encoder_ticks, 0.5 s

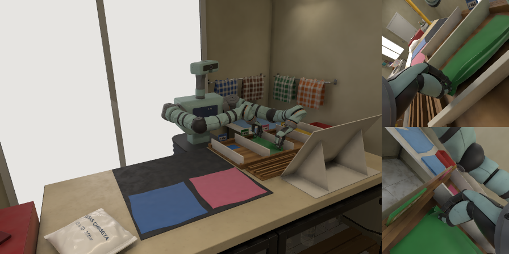R joints 93 12 -64 86 104 -73 20, 375 207 30, 0 0 -100, -1 100 0, 1, tips 13 35 103, 18 48 104, 3 48 104. L joints 70 45 -31 64 135 -115 -22, 577 208 30, -1 0 -100, -1 100 0, 0, tips 13 -38 102, 19 -48 105, 3 -48 103. Torso joints 264. Base. Camera 1563 -772 589, -87 39 -31, 43 90 -5
3105,2186,1323,3024,3237,1220,2280,1,13,35,103,18,48,104,3,48,104,2848,2561,1695,2771,3584,738,1792,0,13,-38,102,19,-48,105,3,-48,103,264,0,0,2048

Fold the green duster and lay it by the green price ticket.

3106,2189,1324,3028,3238,1220,2281,1,13,32,103,18,50,104,3,51,104,2852,2560,1693,2773,3585,738,1798,0,13,-32,103,18,-49,104,3,-52,104,264,0,0,2048
